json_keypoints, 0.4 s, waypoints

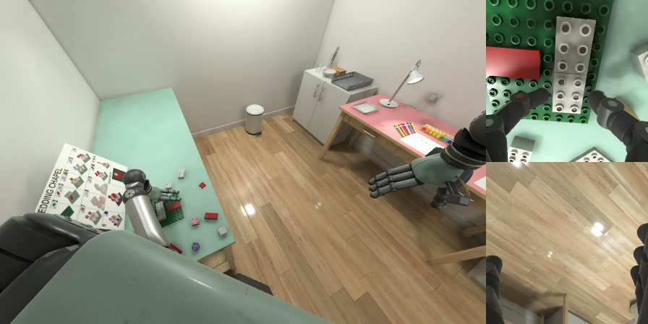R 491 -317 400, 0 0 -100, 0 100 0, 126, tips 0 -75 145, 23 74 147, 0 74 147, -23 74 147. L 331 553 40, 1 -1 -100, -73 68 -1, 37, tips 0 30 145, 23 -103 129, 0 -25 146, -23 -103 129. Base. Head 20 49. Camera 127 27 799, 62 22 -75, 34 -94 0
{"right": {"points": [491.2, -317.0, 519.7, 491.1, -390.1, 399.8, 491.0, -244.0, 399.7], "thumb": [0.0, -75.3, 145.1], "index": [23.0, 73.6, 146.7], "middle": [0.0, 73.6, 146.7], "ring": [-23.0, 73.6, 146.7]}, "left": {"points": [330.2, 554.1, 160.0, 310.2, 572.4, 39.6, 352.1, 533.7, 40.3], "thumb": [0.0, 29.6, 144.8], "index": [23.0, -102.8, 129.1], "middle": [0.0, -25.2, 145.9], "ring": [-23.0, -102.9, 129.0]}, "base": [0.0, 0.0, 0.000], "head": [0.348, 0.853]}

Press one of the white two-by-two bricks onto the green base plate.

{"right": {"points": [491.2, -316.9, 519.5, 491.2, -390.0, 399.5, 491.1, -243.9, 399.4]}, "left": {"points": [302.6, 556.9, 185.4, 274.6, 582.4, 65.0, 332.2, 529.2, 65.8], "thumb": [0.0, 38.9, 144.8], "index": [23.0, -103.0, 128.9], "middle": [0.0, -36.4, 146.8], "ring": [-23.0, -103.1, 128.8]}, "base": [-0.2, 0.0, 0.000]}
